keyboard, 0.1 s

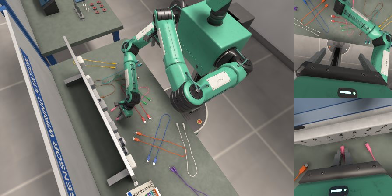R -152 1160 477, -49 82 -29, -50 1 87, 11. L 87 724 677, 0 100 0, -49 0 87, 110. Base. Camera 1216, 3 88 48, 100 -3 0

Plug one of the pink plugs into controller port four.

R> x11
